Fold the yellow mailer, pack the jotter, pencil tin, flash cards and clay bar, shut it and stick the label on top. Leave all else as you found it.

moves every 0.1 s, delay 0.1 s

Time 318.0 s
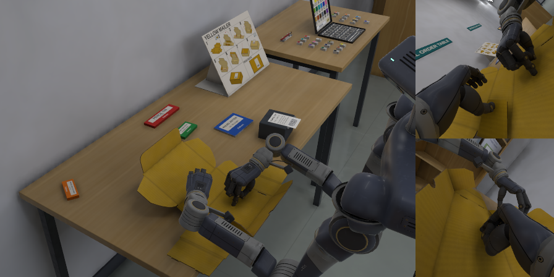C535 R524758535466590471432456441000t521544580i517551625m506544575r490540566l478539560e617747528 L496745534486577563475558423052t515486625i521419625m504419625r487419622l472417609e554744444

L502491490t500501500
L503482481
L501481475
L498485472
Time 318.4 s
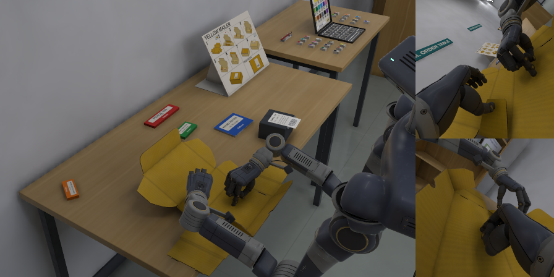C535 R524758535466590471432455441000t521544580i517551625m506544575r490540566l478539560e617747528 L496742531486577563475559423052t515486625i521419625m504419625r487419622l472417609e555744443

L496487470
L496486469
L502480470
L507476473
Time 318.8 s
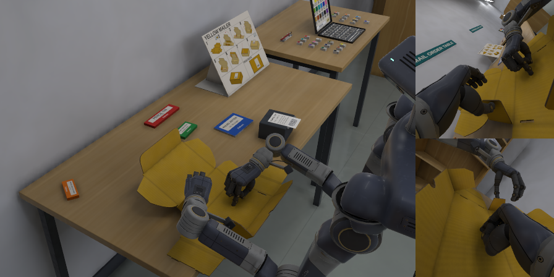C535 R524758535466590471432456441000t521544580i517551625m506544575r490540566l478539560e617747528 L495735518486577563475559423052t515487625i521419625m504419625r487419622l472417609e555745440

L506484484
L502494496
hold
hold
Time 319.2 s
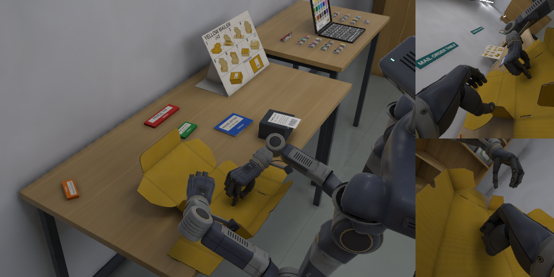C535 R524758535466590471432456441000t521544580i517551625m506544575r490540566l478539560e617747528 L497729510486577563475559423052t515487625i521419625m504419625r487419622l472417609e555745438

L501500500
hold
L501500488503498500500
L502500467508495499500
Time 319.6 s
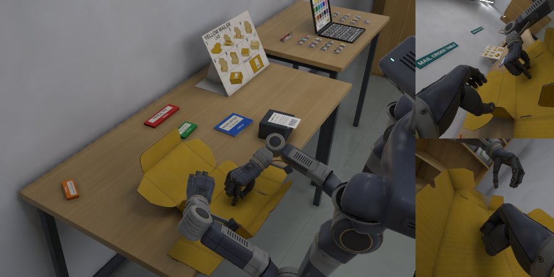C535 R524758535466590471432456441000t521544580i517551625m506544575r490540566l478539560e617747528 L498728510486576563475559423052t515487625i521419625m504419625r487419622l472417609e555745438

L503501452512493497500
L504501448514492497500
L504501448514491497500
L504501449513492497500
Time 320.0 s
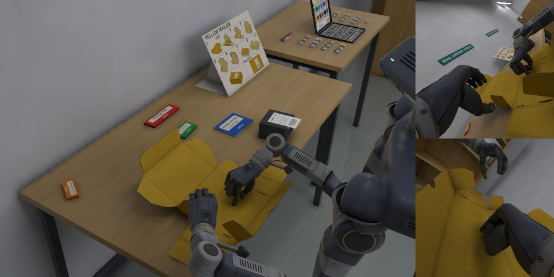C535 R524758535466590471432456441000t521544580i517551625m506544575r490540566l478539560e617747528 L499728490480564574486573433052t515487625i521419625m504419625r487419622l472417609e567749433

L504502449513492497500
L504502449513492497500
Ri499503500 L504503451513492497500
L505504453512492498500
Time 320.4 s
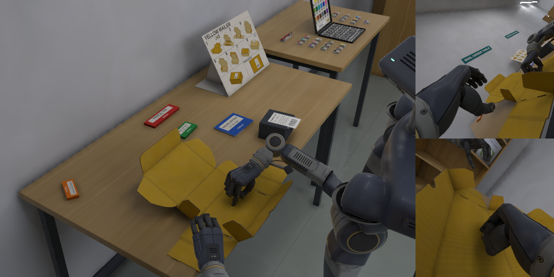C535 R524758535466590471432456441000t521544580i517551625m506544575r490540566l478539560e617747528 L501728468472549583497585448052t515487625i521419625m504419625r487419622l472417609e578751431

L505515464509494498500
L506532483
L507543496
L507545499
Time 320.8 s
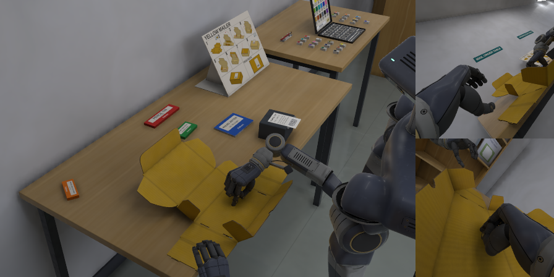C535 R524758534466590471432456441000t521544580i517550625m506544575r490540566l478539560e617747528 L503738456467541585502591458052t515487625i521419625m504419625r487419622l472417609e584751431

L506541502500500500500
L503534507
L499522514
Ri499504500 L497509518
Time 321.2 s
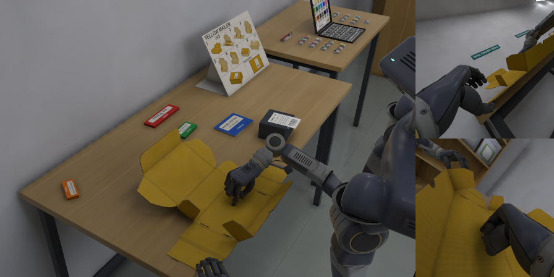C535 R524758534466590471432456441000t521544580i517550625m506544575r490540566l478539560e617747528 L505754458467540585502591458052t515487625i521419625m504419625r487419622l472417609e587751431

L496502520
L496499520
L497499515
L498499507
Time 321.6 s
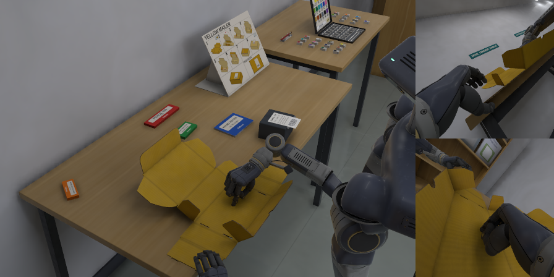C535 R524758535466590471432456441000t521544580i517550625m506544575r490540566l478539560e617747528 L503756466467541585502591458052t515487625i521419625m504419625r487419622l472417609e588750430

hold
hold
hold
L501491499500502500500
L501481499500503500500
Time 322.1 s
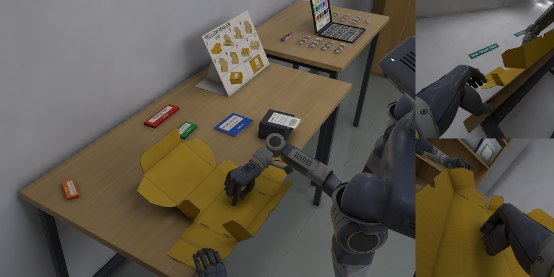C535 R524758535466590471432456441000t521544580i517550625m506544575r490540566l478539560e617747528 L503756467467541585502591458052t515487625i521419625m504419625r487419622l472417609e588750430

L501478500500504500500
L502477502500505500500
L502475504499505500500t500499500
L504473507497505500500
